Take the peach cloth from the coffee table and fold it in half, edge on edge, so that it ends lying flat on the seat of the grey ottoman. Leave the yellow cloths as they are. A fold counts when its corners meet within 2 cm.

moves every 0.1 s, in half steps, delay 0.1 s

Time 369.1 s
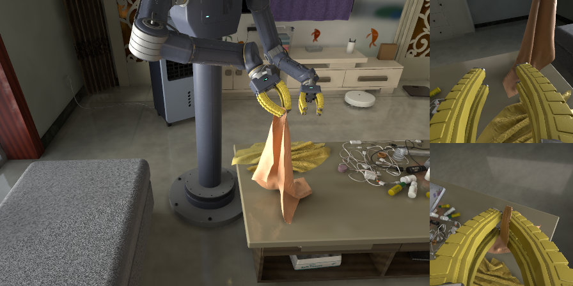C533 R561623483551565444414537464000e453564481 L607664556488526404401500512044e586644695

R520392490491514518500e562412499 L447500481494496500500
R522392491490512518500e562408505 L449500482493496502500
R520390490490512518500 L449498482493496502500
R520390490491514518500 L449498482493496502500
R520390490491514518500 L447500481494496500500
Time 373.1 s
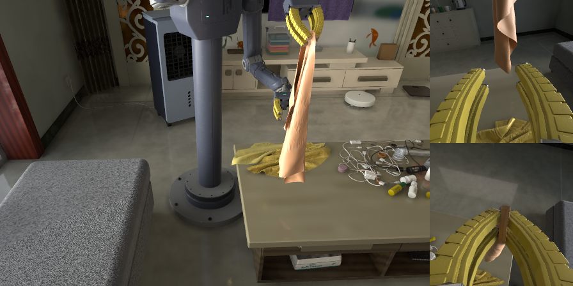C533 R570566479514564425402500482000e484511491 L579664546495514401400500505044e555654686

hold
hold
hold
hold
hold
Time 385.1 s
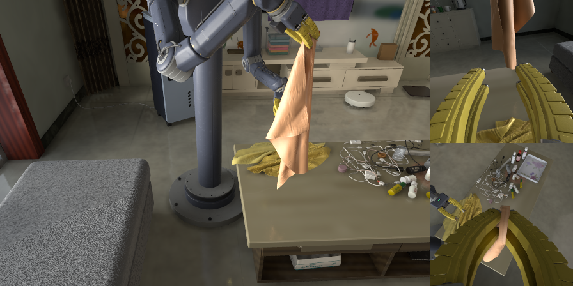C533 R571565481569564533543500409000e471584489 L579664546495514401400500505044e555654686

hold
hold
hold
hold
hold
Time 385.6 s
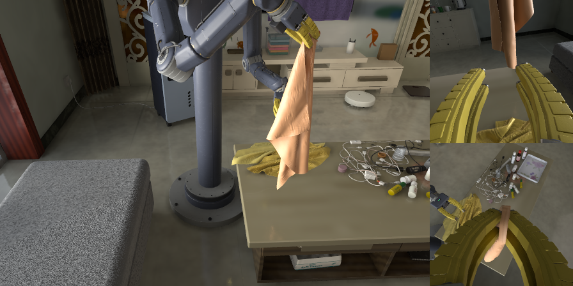C533 R571565481569564533543500410000e471584489 L579664546495514401400500505044e555654686

hold
hold
hold
hold
hold
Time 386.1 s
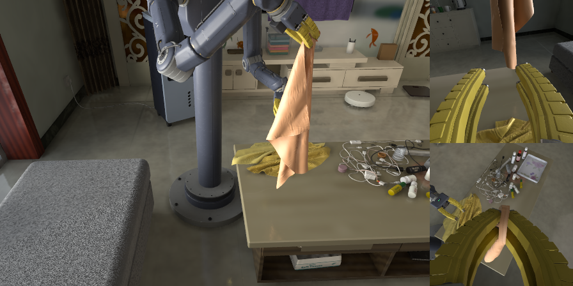C533 R571565481569564533543500410000e471584489 L579664546495514401400500505044e555654686

hold
hold
hold
hold
hold
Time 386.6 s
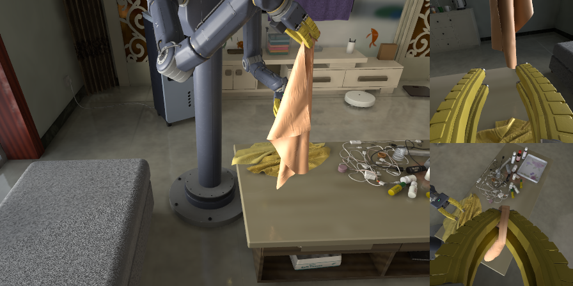C533 R571565481569564533543500409000e471584489 L579664546495514401400500505044e555654686

hold
hold
hold
hold
hold
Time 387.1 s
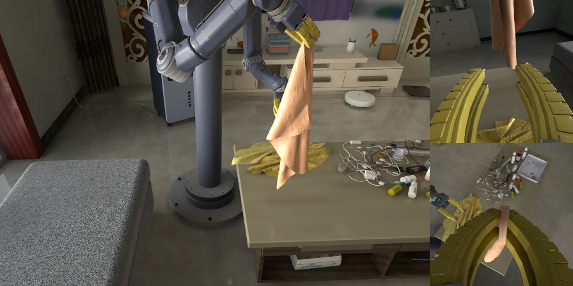C533 R571565481569564533543500409000e471584489 L579664546495514401400500505044e555654686

hold
hold
hold
hold
hold
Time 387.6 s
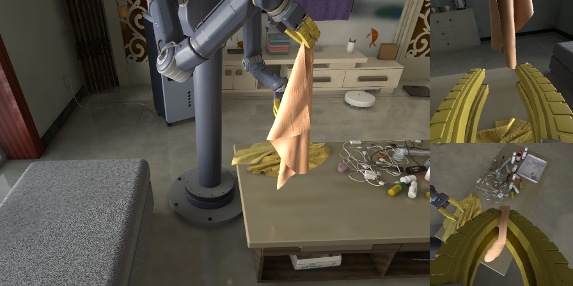C533 R571565481569564533543500410000e471584489 L579664546495514401400500505044e555654686

hold
hold
hold
hold
hold
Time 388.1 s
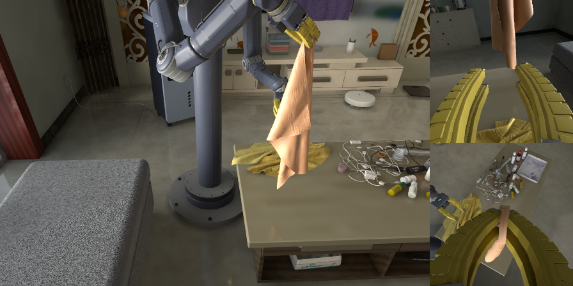C533 R571565481569564533543500410000e471584489 L579664546495514401400500505044e555654686

hold
hold
hold
hold
hold
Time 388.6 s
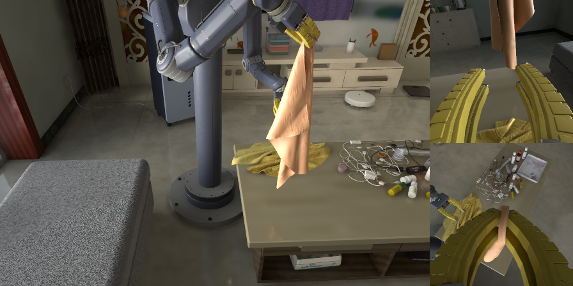C533 R571565481569564533543500410000e471584489 L579664546495514401400500505044e555654686

hold
hold
hold
hold
hold
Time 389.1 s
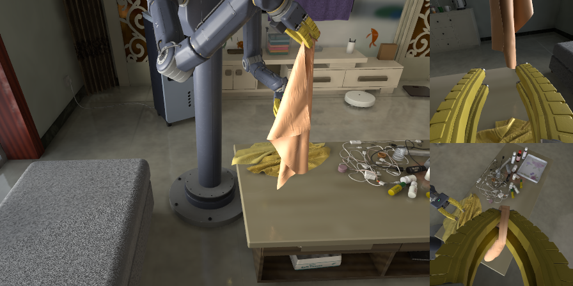C533 R571565481569564533543500410000e471584489 L579664546495514401400500505044e555654686

hold
hold
hold
hold
hold
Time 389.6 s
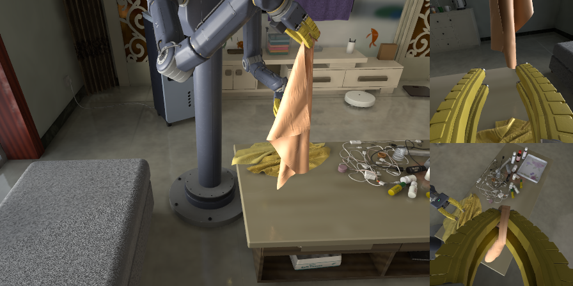C533 R571565481569564533543500410000e471584489 L579664546495514401400500505044e555654686

hold
hold
hold
hold
hold
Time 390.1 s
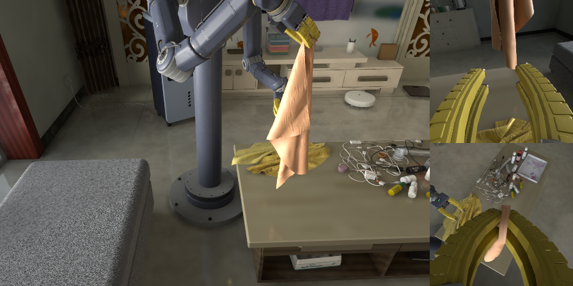C533 R571565481569564533543500409000e471584489 L579664546495514401400500505044e555654686

hold
hold
hold
hold
hold
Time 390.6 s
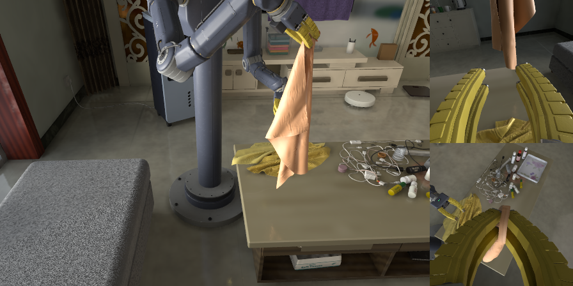C533 R571565481569564533543500409000e471584489 L579664546495514401400500505044e555654686

hold
hold
hold
hold
hold
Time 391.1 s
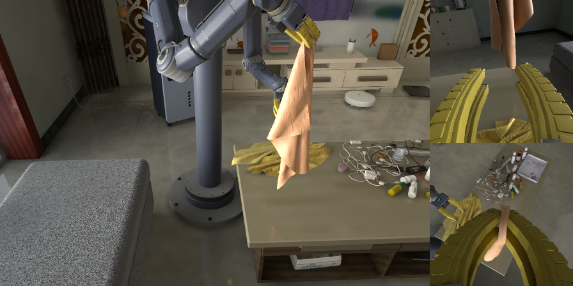C533 R571565481569564533543500409000e471584489 L579664546495514401400500505044e555654686

hold
hold
hold
hold
hold
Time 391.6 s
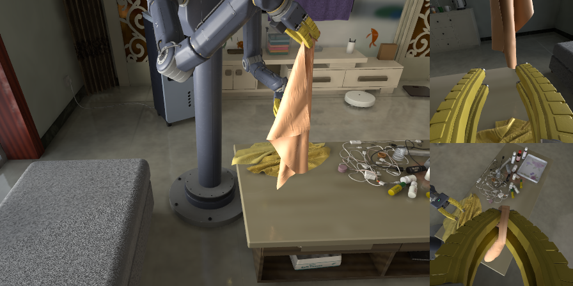C533 R571565481569564533543500410000e471584489 L579664546495514401400500505044e555654686

hold
hold
hold
hold
hold
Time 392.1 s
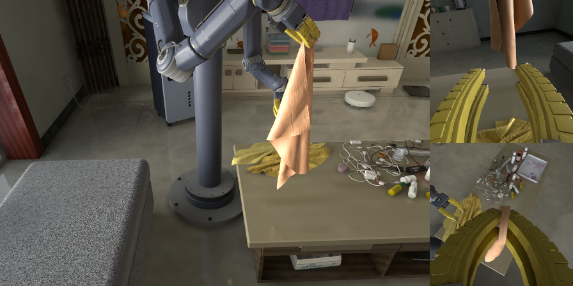C533 R571565481569564533543500410000e471584489 L579664546495514401400500505044e555654686

hold
hold
hold
hold
hold
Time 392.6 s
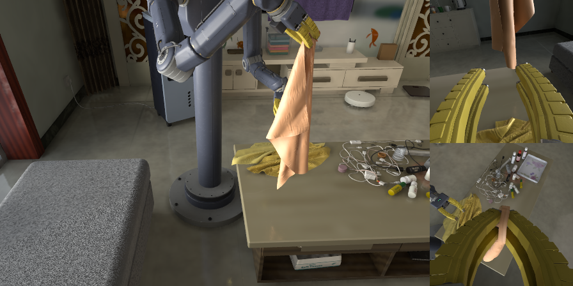C533 R571565481569564533543500410000e471584489 L579664546495514401400500505044e555654686

hold
hold
hold
hold
hold
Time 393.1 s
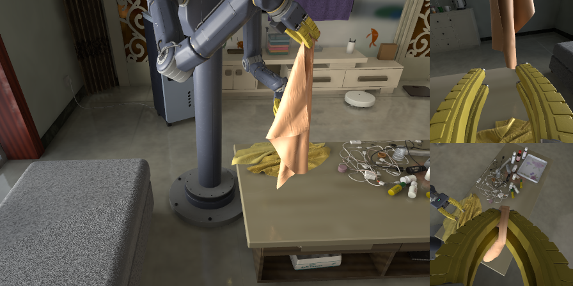C533 R571565481569564533543500409000e471584489 L579664546495514401400500505044e555654686

hold
hold
hold
hold
hold
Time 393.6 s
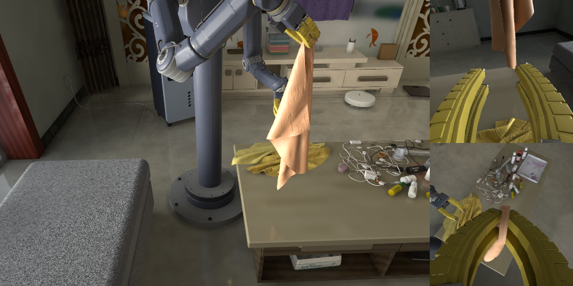C533 R571565481569564533543500409000e471584489 L579664546495514401400500505044e555654686

hold
hold
hold
hold
hold
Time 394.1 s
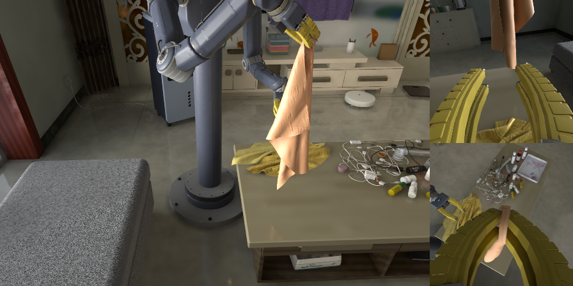C533 R571565481569564533543500409000e471584489 L579664546495514401400500505044e555654686

hold
hold
hold
hold
hold
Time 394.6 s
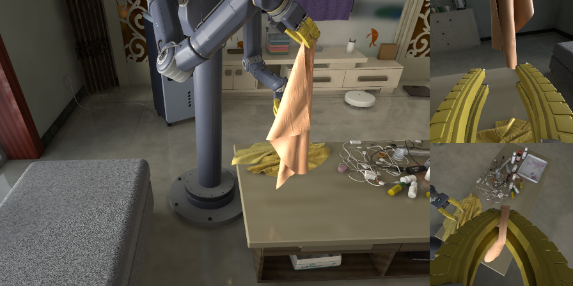C533 R571565481569564533543500410000e471584489 L579664546495514401400500505044e555654686

hold
hold
hold
hold
hold
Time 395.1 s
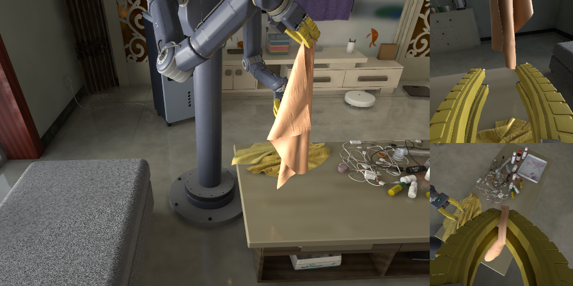C533 R571565481569564533543500410000e471584489 L579664546495514401400500505044e555654686

hold
hold
hold
hold
hold
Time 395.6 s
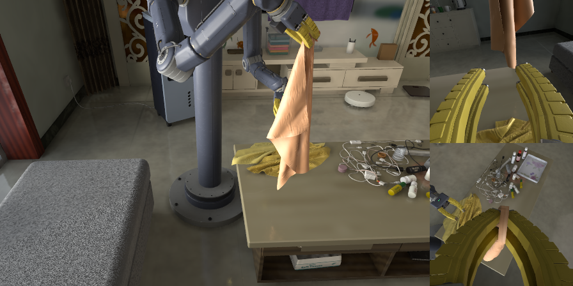C533 R571565481569564533543500409000e471584489 L579664546495514401400500505044e555654686

hold
hold
hold
hold
hold
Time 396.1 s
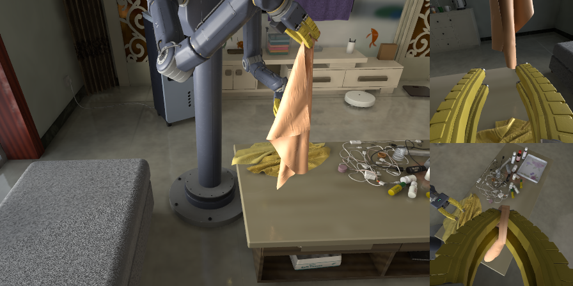C533 R571565481569564533543500410000e471584489 L579664546495514401400500505044e555654686

hold
Le539494510
Le571486517
Le575484516
Le564484510
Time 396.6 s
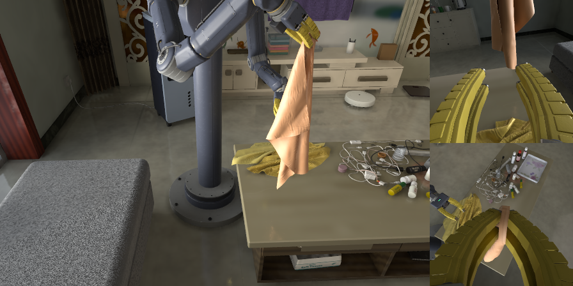C533 R571565481569564533543500410000e471584489 L579664546496514401400500504044e562652688

Le555486507
Le545488503
Le540488501
hold
Le527492501
